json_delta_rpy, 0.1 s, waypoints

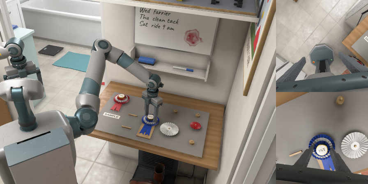R 161 -686 55, 0 0 -100, -98 -18 0, 64. L 358 -55 329, 0 0 -100, 0 -100 0, 128. Base. Camera -825 42 1118, 68 -44 -58, -52 -85 3

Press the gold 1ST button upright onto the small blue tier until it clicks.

{"right": {"position": {"x": 0.5, "y": 1.0, "z": 32.3}, "rotation": {"roll": 0.0, "pitch": -0.2, "yaw": 0.4}}, "left": {"position": {"x": -0.3, "y": 0.4, "z": 0.0}, "rotation": {"roll": -0.1, "pitch": -0.1, "yaw": 0.0}}, "base": {"forward": 0.1, "left": -0.3, "turn_left": 0.0}}
